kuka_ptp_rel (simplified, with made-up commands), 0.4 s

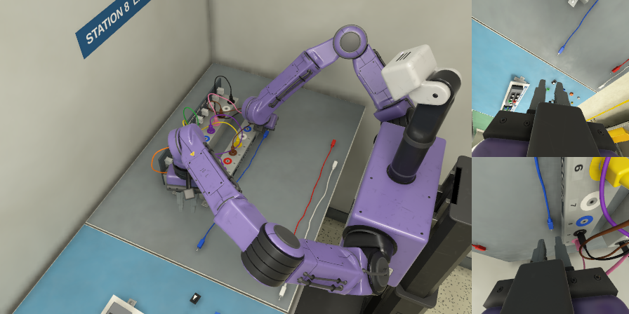R joints 136 18 29 104 -44 -89 -9, 494 -272 68, 1 -56 -83, 100 1 0, 21. L joints 143 33 46 91 -21 -109 4, 520 238 232, 1 18 -98, -93 -35 -7, 21. Torso joints 700. Base. Camera 149 740 1149, 27 -59 -76, -91 -42 0

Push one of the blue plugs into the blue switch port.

R: PTP_REL {A1 -1.72, A2 -0.74, A3 -0.39, A4 -1.09, A5 -0.23, A6 0.53, A7 0.22}
L: PTP_REL {A1 -0.07, A2 -0.02, A3 0.00, A4 -0.10, A5 0.00, A6 -0.01, A7 -0.06}
